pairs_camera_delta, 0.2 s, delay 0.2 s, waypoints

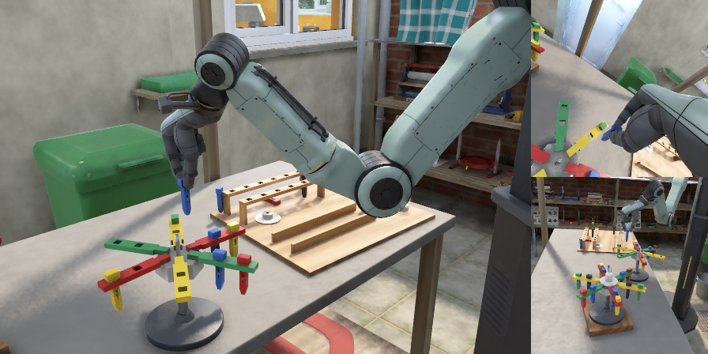R -155 1 922, 0 93 37, -59 -30 75, 1, tips 20 41 148, 21 69 150, 8 54 76, -13 52 67. Base. Camera 582, -2 -94 -34

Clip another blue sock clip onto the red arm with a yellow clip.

position x=-40 y=+27 z=-86 rotation rx=-0.4 ry=+1.3 rz=+0.7 grip=-1 thumb thumb_x=+4 thumb_y=+19 thumb_z=-6 index index_x=+3 index_y=-20 index_z=-8 middle middle_x=+0 middle_y=+0 middle_z=+0 ring ring_x=+0 ring_y=-1 ring_z=+0 | base forward=+0 left=+0 turn_left=+0.0
